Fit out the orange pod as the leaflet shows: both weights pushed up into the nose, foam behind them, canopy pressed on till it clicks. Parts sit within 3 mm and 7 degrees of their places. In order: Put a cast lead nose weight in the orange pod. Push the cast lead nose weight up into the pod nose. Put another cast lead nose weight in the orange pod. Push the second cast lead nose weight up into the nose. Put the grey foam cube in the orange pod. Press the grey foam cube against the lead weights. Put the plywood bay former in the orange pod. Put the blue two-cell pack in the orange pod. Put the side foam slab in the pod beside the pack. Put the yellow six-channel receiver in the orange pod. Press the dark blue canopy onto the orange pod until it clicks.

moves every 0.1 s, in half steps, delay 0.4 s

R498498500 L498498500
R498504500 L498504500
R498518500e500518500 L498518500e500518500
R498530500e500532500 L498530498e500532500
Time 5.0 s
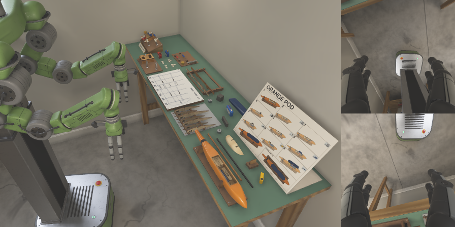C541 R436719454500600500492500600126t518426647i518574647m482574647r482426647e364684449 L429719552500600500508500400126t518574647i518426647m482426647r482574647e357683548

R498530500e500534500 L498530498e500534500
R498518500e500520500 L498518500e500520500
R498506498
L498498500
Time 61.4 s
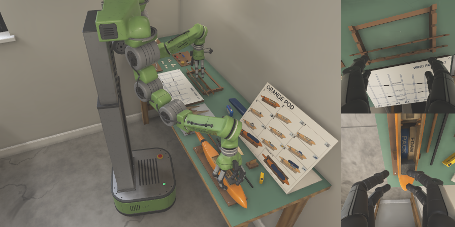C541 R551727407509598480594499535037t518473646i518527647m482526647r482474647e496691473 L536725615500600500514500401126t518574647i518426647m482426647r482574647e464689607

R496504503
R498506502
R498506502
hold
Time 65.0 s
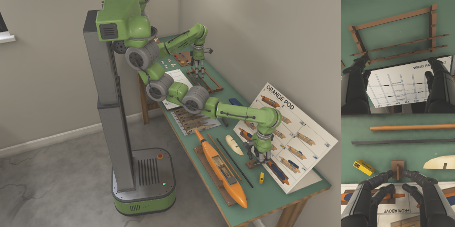C541 R591741447500600500464500593018t518483647i518517647m482517647r482483647e521679481 L536725615500600500514500401126t518574647i518426647m482426647r482574647e464689607

Rt500506500i500495500m500494500r500506500
Rt500506500i500495500m500495500r500506500
Rt500505500i500495500m500494500r500506500
Rt500501499i500499499m500497499r500503499
Rt500505497i500492496m500494497r500506497
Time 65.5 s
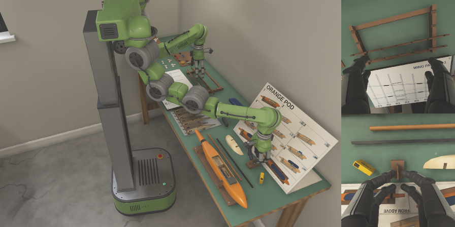C541 R591741448500600500464500593007t518489647i518513647m482513647r482488647e521679481 L536725615500600500514500401126t518574647i518426647m482426647r482574647e464689607

Rt500509495i500486493m500488494r500512494
Rt500512494i500483492m500485492r500515492
hold
R498490502
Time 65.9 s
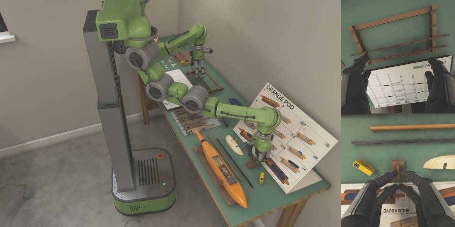C541 R591740448500600500464500593001t518493647i518510647m482507647r482493647e521679481 L536725615500600500514500401126t518574647i518426647m482426647r482574647e464689607

R498476502
R494458501
R490442500
R467436493
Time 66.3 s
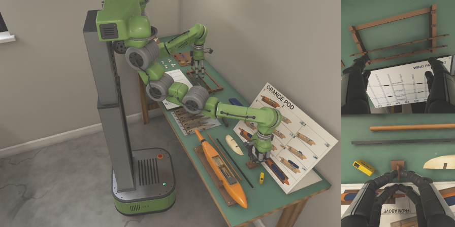C541 R591741448500600500464500593000t518494646i518508646m482506646r482495646e521679481 L536725615500600500514500401126t518574647i518426647m482426647r482574647e464689607

R430438480502502502500
R399448471
R388454466
R392468468502500502500
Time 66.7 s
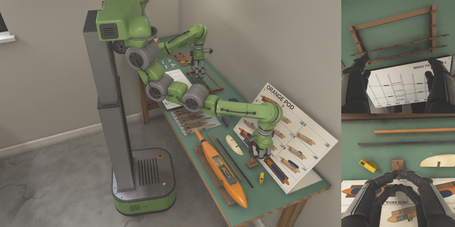C541 R590733447500600500464500593000t518494646i518508646m482506646r482495646e520677481 L536725615500600500514500401126t518574647i518426647m482426647r482574647e464689607

R403484472
R416500476503500504500
R428508480
R447510486
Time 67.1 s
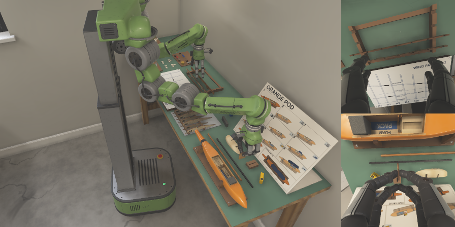C541 R573722442501600501465499594000t518494646i518508646m482506646r482495646e508676481 L536725615500600500514500401126t518574647i518426647m482426647r482574647e464688607

R471506494
hold
hold
hold
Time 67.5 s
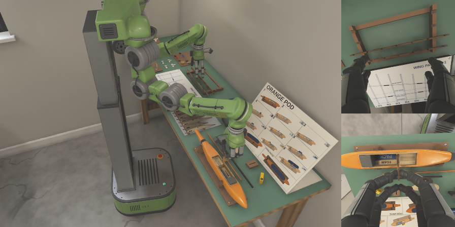C541 R555721437500600502465498594000t518494646i518508646m482506646r482495646e497676482 L536725615500600500514500401126t518574647i518426647m482426647r482574647e464688607

R498500500
R498504500502500502500
R496508501505500503500
R496510501
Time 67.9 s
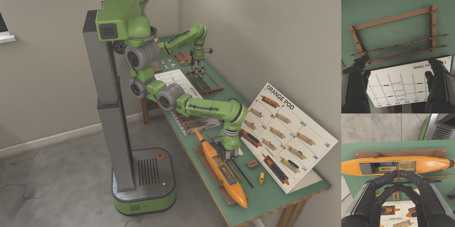C541 R552722436500600502465498594000t518494646i518508646m482506646r482495646e495677483 L536725615500600500514500401126t518574647i518426647m482426647r482574647e464689607

R498510500
R498510500
R498510502
R498510502
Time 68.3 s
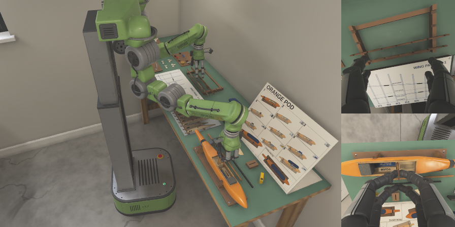C541 R552723436498600504465496593000t518494646i518508646m482506646r482495646e495677482 L536725615500600500514500401126t518574647i518426647m482426647r482574647e464689607

R498510502
R498510500
R498510500
R496510503
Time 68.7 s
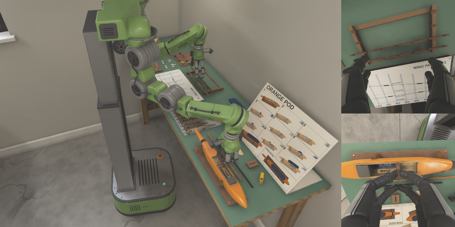C541 R552725435498600504465495593000t518494646i518508646m482506646r482495646e496678482 L536725615500600500514500401126t518574647i518426647m482426647r482574647e464689607

R496508503
R498510502
R498510500
R498510500e498502502
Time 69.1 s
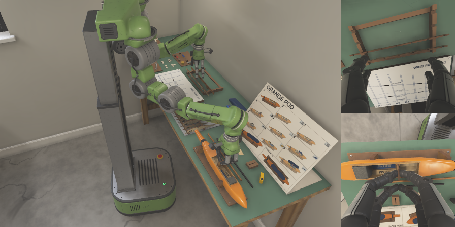C541 R552728435498600505465495593000t518494646i518508646m482506646r482495646e496680482 L536725615500600500514500401126t518574647i518426647m482426647r482574647e464689607

R498508500e498500502
Re498500502
hold
hold
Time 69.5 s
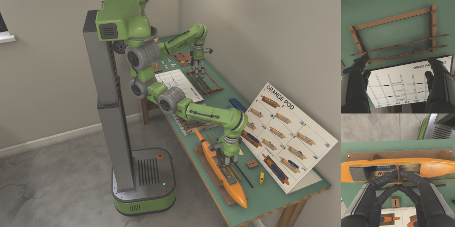C541 R552730436498600505465495593000t518494646i518508646m482506646r482495646e495681482 L536725615500600500514500401126t518574647i518426647m482426647r482574647e464689607

Rt500507497i500490496m500491496r500509496
Rt500501499i500498499m500498499r500502499
Rt500499500i500501500m500501500r500499500
Rt500499500i500501500m500501500r500499500
Rt500498500i500502500m500502500r500498500
Rt500498500i500502500m500502500r500498500
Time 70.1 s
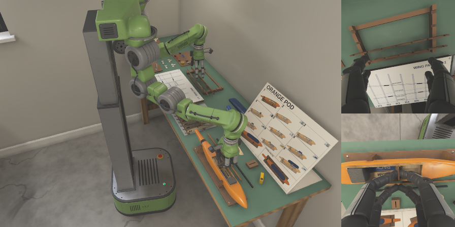C541 R552732435498600504465495593000t518494646i518509646m482506646r482494646e495681482 L536725615500600500514500401126t518574647i518426647m482426647r482574647e464688607

Rt500494500i500505500m500505500r500494500
Ri500504500m500505500
Ri500502500r500495500
hold
Rm500502500
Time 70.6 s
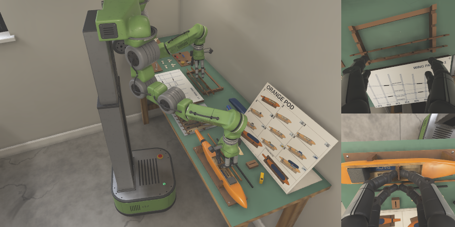C541 R552732435498600504465495593004t518491646i518511646m482509646r482492646e495681482 L536725615500600500514500401126t518574647i518426647m482426647r482574647e464688607

Rt500499500
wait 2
R499468508500498500500t500498500i500502500m500502500r500497500
R501444522500492498500t500492500i500508500m500508500r500492500
R511452563500474498500t500491500i500509500m500509500r500491500e494488529
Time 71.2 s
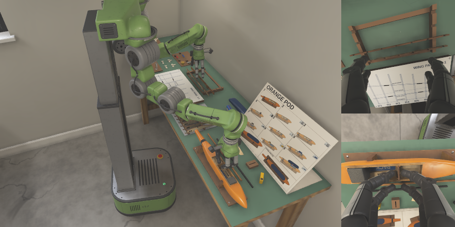C541 R552732435498600504465495593012t518486646i518514646m482514646r482486646e495681482 L536725615500600500514500401126t518574647i518426647m482426647r482574647e464688607

R522482608500458498500m500507501e491512548
R530498633500448498500i500504500
R531502637500444498500
R531504637500444498500
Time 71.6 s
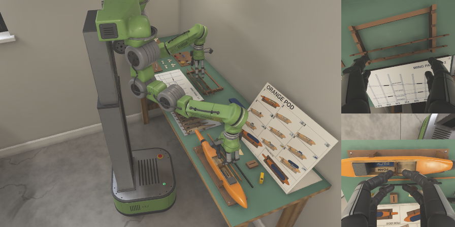C541 R553725438499600504461496592022t518481647i518518646m482519646r482481646e495678483 L536725615500600500514500401126t518574647i518426647m482426647r482574647e464688607

R531506637502444498500
R530506635502444498500
R530504635502444498500
R531504637500444498500
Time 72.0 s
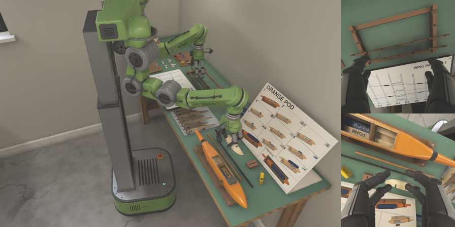C541 R559724465499600502430497571031t518476647i518524647m482524647r482477646e492680494 L536725615500600500514500401126t518574647i518426647m482426647r482574647e464689607

R531506637500444498500
R531506637502444498500
R530506635502446498500
R530506633500446498500
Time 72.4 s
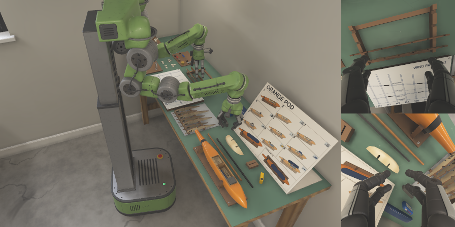C541 R566725493499600501408498538032t518476647i518524647m482524647r482477646e492681503 L536725615500600500514500401126t518574647i518426647m482426647r482574647e464689607

R529510627500448498500
R523524600502460498500
R514536565502474498500
R504528530502486500500
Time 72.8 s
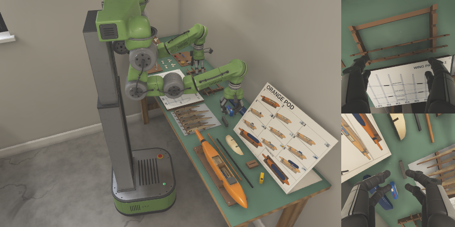C541 R572727521499600500400499499032t518476647i518524647m482524647r482477646e497681511 L536725615500600500514500401126t518574647i518426647m482426647r482574647e464689607

R501510508
R500500500502500498500
hold
R498500498
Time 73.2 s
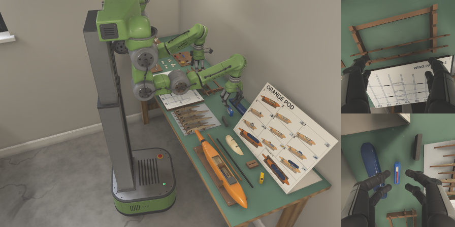C541 R576733539499600499404499474032t518476647i518524647m482524647r482476646e503682518 L536725615500600500514500401126t518574647i518426647m482426647r482574647e464689607

R498502498500502500500
R500518498500508500500
R502536498500514500500
R500542498500512500500
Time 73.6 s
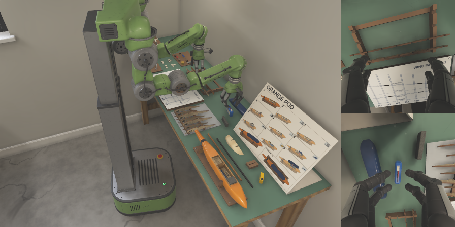C541 R577733540500600500404500473032t518476647i518524647m482524647r482476646e503683519 L536725615500600500514500401126t518574647i518426647m482426647r482574647e464689607

R498534498
R498518500
Re500522500
Re502518500 Le502498500
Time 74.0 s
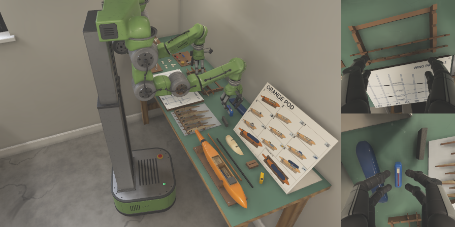C541 R577738540500600500402500479032t518476647i518524647m482524647r482476646e503685519 L536725615500600500514500401126t518574647i518426647m482426647r482574647e464689607

hold
hold
Rt500503500i500497500m500496500r500502501
Rt500505500i500495500m500494500r500504501
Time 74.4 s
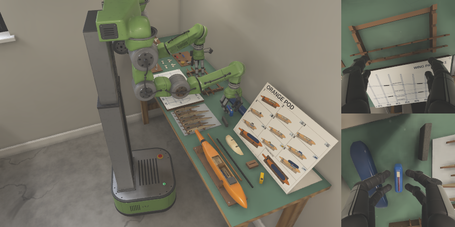C541 R577742540500600500402500480032t518476647i518524647m482524647r482476646e503688519 L536725615500600500514500401126t518574647i518426647m482426647r482574647e464689607

Rr500504500
Rt500505500i500495500m500494500r500506500
Rt500505500i500495500m500494500r500506500
Rt500505500i500495500m500494500r500505500
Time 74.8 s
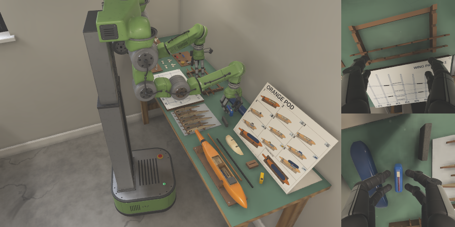C541 R577742540500600500402500480029t518478647i518523647m482522647r482477647e503690519 L536725615500600500514500401126t518574647i518426647m482426647r482574647e464688607

Rt500505500i500495500m500499500
Rt500503498i500495498m500494497r500506497
Rt500508496i500488495m500486494r500514494
Rt500513494i500481491m500479490r500520491
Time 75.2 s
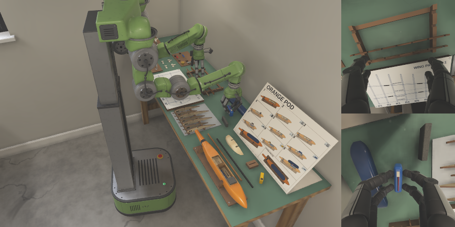C541 R577742540500600500402500480017t518484647i518517647m482516647r482483647e503690519 L536725615500600500514500401126t518574647i518426647m482426647r482574647e464688607

Ri500481491m500479490r500520491
Rm500480491
hold
Ri500482493
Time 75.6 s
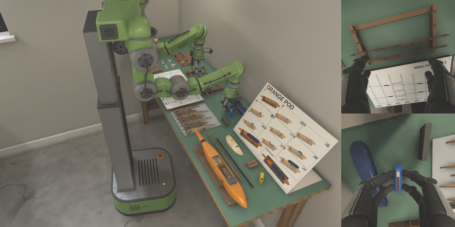C541 R577742540500600500402500480014t518485646i518516646m482515647r482484646e503690519 L536725615500600500514500401126t518574647i518426647m482426647r482574647e464688607

Rr500520492
hold
hold
R498498498
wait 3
R499468494
R501440482
R496434446502498500500
